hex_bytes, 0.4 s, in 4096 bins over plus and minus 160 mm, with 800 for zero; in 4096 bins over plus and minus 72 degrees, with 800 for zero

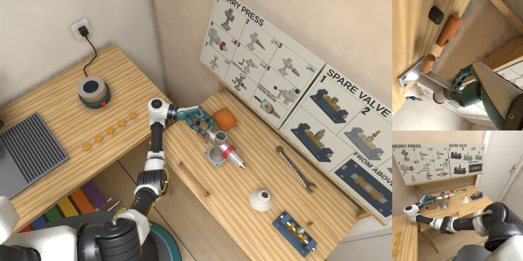R 41 987 507, 65 5 -76, 76 7 65, 16, tips 16 31 124, 25 62 125, 7 62 125, -10 43 56, -22 42 51. Base. Camera 1968, 0 89 46, 100 0 0

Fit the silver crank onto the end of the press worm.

80E7F680C7FA80386DFDA7F87D28218028138097FF815809800800800800800800800800800
